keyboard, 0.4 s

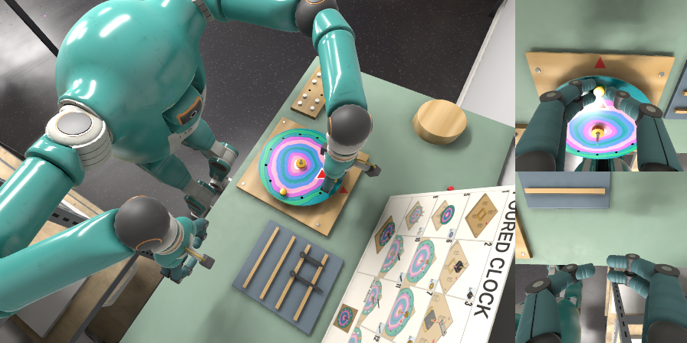R -193 623 111, 1 100 0, -46 1 -89, 15, tips 0 -16 129, 12 15 130, -12 16 130. L 118 686 292, 1 100 0, -54 1 -84, 14, tips 0 16 145, 12 -16 146, -12 -15 146. Base. Camera 1594, -9 90 42, 100 10 0

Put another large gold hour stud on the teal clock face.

L> r5 z9 thumb 0 3 0
